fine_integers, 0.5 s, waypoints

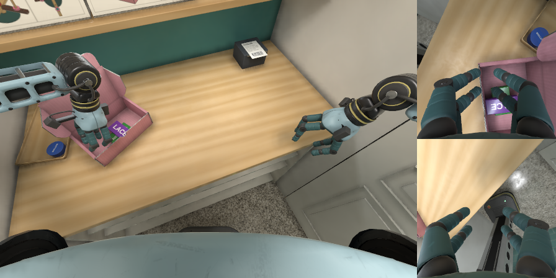R 386 -292 117, 3 37 -93, -49 -81 -34, 54, tips 19 -35 131, 19 35 131, -19 35 131, -19 -35 131. L 390 340 105, -26 26 -93, 69 72 1, 20, tips 19 19 130, 19 -17 129, -19 -17 129, -19 17 129. Base. Head 0 60. Camera 120 -1 583, 50 0 -86, 0 -100 0
38619,-29163,11662,-26777,7048,854,5374,1873,-3509,13079,1857,3485,13072,-1857,3480,13080,-1857,-3485,13084,38998,33981,10481,-10431,-25886,-2057,2043,1880,1926,12976,1857,-1738,12901,-1857,-1695,12934,-1857,1725,12910,0,0,0,-14,10400

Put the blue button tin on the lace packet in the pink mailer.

38596,-29149,11663,-26768,7049,859,5408,1808,-3534,13110,1857,3539,13059,-1857,3491,13082,-1857,-3521,13086,38904,32357,6265,-9018,-26574,-1570,2663,1881,2132,13041,1857,-2050,13035,-1857,-2183,13082,-1857,2037,13044,7,2,-1,-12,10395
